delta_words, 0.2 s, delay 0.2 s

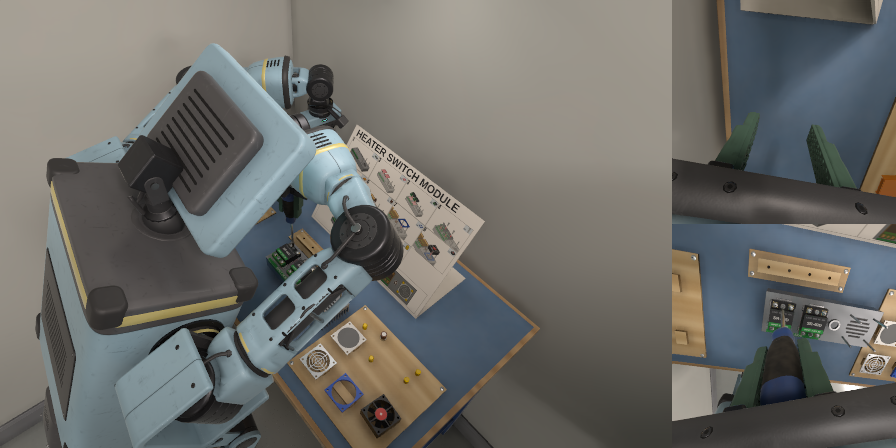R -78 763 687, -3 100 -5, 88 0 -47, 29. L -15 847 1014, 1 100 0, -85 1 -52, 51. Base. Camera 973, 3 76 64, 100 -4 0

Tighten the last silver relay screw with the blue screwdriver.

R right 2 near 1 ccw 52 close 29 L right 0 B500500500
